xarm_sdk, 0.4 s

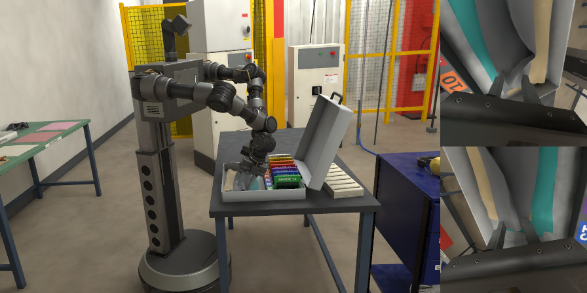R 502 -184 41, -40 -18 -90, 79 44 -44, 36. L 448 -21 42, -36 -1 -93, -93 5 36, 35. Base. Camera 1057 -1415 662, -45 84 -31, 89 46 -6
right.set_servo_cartesian([501.6, -184.2, 41.1, -154.0, -2.0, 118.0])
right.set_gripper_position(275)
left.set_servo_cartesian([447.7, -21.0, 42.2, 158.8, -1.8, -92.3])
left.set_gripper_position(269)
base.move(0.0, 0.0, 0.0)

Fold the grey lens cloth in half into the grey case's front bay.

right.set_servo_cartesian([493.5, -188.2, 37.9, -154.2, -2.5, 117.7])
left.set_servo_cartesian([439.3, -20.8, 37.0, 158.6, -2.5, -91.9])
base.move(-0.1, 0.0, 0.0)
